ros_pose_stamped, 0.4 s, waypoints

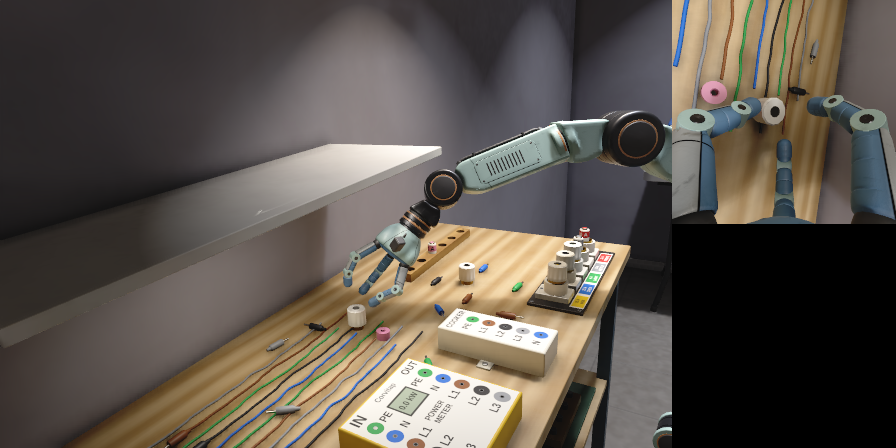R 640 503 81, 44 55 -71, 90 -27 35, 53, tips 0 -34 146, 30 17 146, -30 18 146. Base. Camera 100 1254 514, 59 -75 -30, -80 -60 -9
pose: {position: {x: 0.6402, y: 0.5026, z: 0.0806}, orientation: {x: -0.701, y: -0.602, z: -0.376, w: 0.073}}
gripper: {position: 0.0530}
thumb: {thumb_x: 0.0000, thumb_y: -0.0343, thumb_z: 0.1463}
index: {index_x: 0.0301, index_y: 0.0170, index_z: 0.1463}
middle: {middle_x: -0.0298, middle_y: 0.0175, middle_z: 0.1459}
base: {forward: 0.0000, left: 0.0000, turn_left: 0.000}

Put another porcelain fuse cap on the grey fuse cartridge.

pose: {position: {x: 0.6538, y: 0.5188, z: 0.0544}, orientation: {x: -0.699, y: -0.600, z: -0.381, w: 0.073}}
gripper: {position: 0.0534}
thumb: {thumb_x: 0.0000, thumb_y: -0.0342, thumb_z: 0.1463}
index: {index_x: 0.0301, index_y: 0.0171, index_z: 0.1462}
middle: {middle_x: -0.0292, middle_y: 0.0175, middle_z: 0.1458}
base: {forward: -0.0001, left: 0.0000, turn_left: 0.000}
